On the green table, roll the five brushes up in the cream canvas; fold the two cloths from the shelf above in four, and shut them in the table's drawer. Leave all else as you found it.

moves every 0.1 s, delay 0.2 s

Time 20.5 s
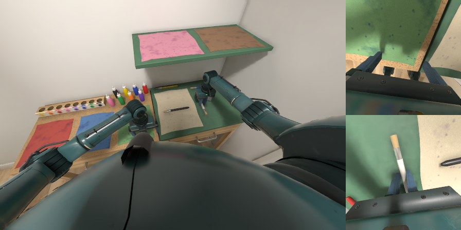C555 R548649377500600500402500480017e573582307 L462645320499600500597501523110e409589268 E487554

R500500500500500500497
hold
R500500500500500500497
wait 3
R500495500
R499489500
R499480499500501500500
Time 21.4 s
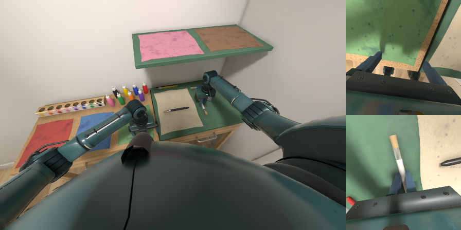C555 R548649377500600500402500480013e573582307 L462645320499600500597501523110e409589268 E487554

R498476499500503500500
R496479498500506500500
R491485496500509500500
R488492494500514500500
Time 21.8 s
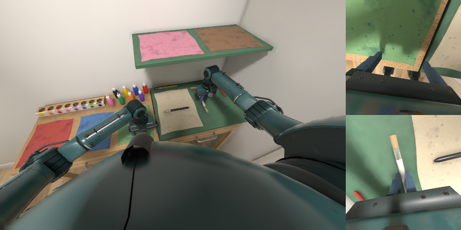C555 R547639376500600500401500484013e576581307 L462645320499600500597501523110e409589268 E487554

R486497493500517500500
R485500492500517500500e496504499
R484501492500517500500
R485500493500518500500
